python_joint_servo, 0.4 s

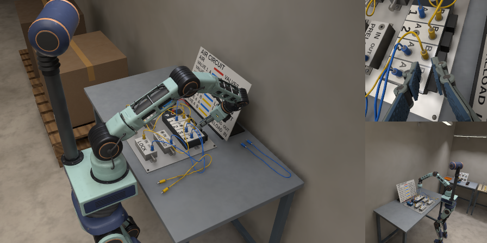R joints 5 56 10 71 27 75 -129, 555 165 95, -33 55 -77, 87 49 -1, 23. Torso joints 414. Base. Camera -199 -984 1161, 39 69 -61, 88 -48 1
arm.servo_j([0.079, 0.980, 0.169, 1.246, 0.476, 1.313, -2.258])
arm.gripper.move(0.023)
torso.move(0.414)
base.move(0.000, 0.000, 0.000)

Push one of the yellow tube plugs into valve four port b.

arm.servo_j([0.106, 0.811, 0.110, 1.344, 0.491, 1.307, -2.202])
